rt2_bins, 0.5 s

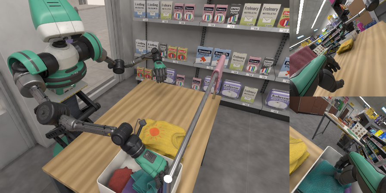R 803 -274 73, 17 0 -99, 99 -1 17, 6, tips 14 38 123, 21 58 125, 4 60 126, -12 55 122, -27 57 109. L 527 335 117, 24 -34 -91, -52 74 -42, 33, tips 15 -23 125, 21 -71 125, 4 -71 125, -13 -72 122, -28 -73 110. Base. Camera 931 -619 666, -39 74 -55, 89 46 -2

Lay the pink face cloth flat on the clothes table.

0 124 128 124 128 128 128 197 127 120 129 128 134 129 128 133 129 128 135 128 128 134 128 128 128 128 128 128 128 167 128 128 128 128 128 128 128 128 128 128 128 128 128 128 128 128 128 128
